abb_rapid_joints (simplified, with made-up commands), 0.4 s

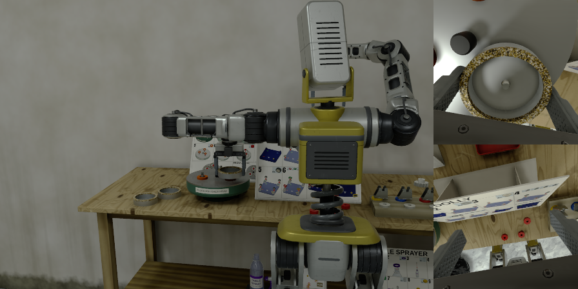R joints 137 5 -125 64 -37 91 -136, 479 -41 382, 1 0 -100, 0 -100 0, 110. L joints 85 80 -91 117 86 -85 37, 362 353 118, 0 0 -100, -1 -100 0, 100. Torso joints 446. Base. Camera -1278 116 594, 96 17 -21, 17 -99 -3
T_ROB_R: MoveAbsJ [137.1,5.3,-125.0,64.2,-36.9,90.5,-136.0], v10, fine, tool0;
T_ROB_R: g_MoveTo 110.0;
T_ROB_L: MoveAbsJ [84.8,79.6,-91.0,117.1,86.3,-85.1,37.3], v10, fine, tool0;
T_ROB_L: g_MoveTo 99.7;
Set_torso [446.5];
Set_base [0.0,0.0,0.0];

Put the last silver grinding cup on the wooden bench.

T_ROB_R: MoveAbsJ [137.1,5.4,-125.0,64.4,-36.9,90.4,-136.0], v10, fine, tool0;
T_ROB_L: MoveAbsJ [88.1,83.0,-87.1,117.1,90.1,-91.1,35.5], v150, fine, tool0;
T_ROB_L: g_MoveTo 89.6;
